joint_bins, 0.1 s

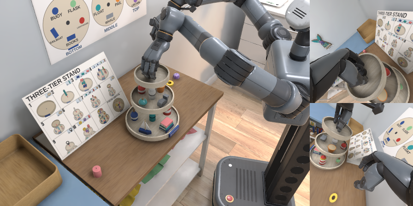R joints 102 75 -74 105 105 -64 15, 601 -128 303, 0 -1 -100, 77 64 0, 42, tips 17 18 124, 26 76 125, 6 76 125, -13 40 67. L joints 122 50 -97 94 96 -105 124, 602 120 294, -1 -1 -100, -42 -91 1, 32, tips 17 -23 123, 26 -72 124, 6 -70 124, -15 -70 121. Torso joints 543. Base. Camera 393 1018 970, 16 -72 -68, -98 -21 0

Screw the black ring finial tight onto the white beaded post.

128 128 128 128 128 128 128 111 128 128 128 128 128 128 128 128 128 128 128 128 128 128 127 128 128 129 128 69 128 128 128 128 129 128 128 129 128 128 129 128 128 128 128 128
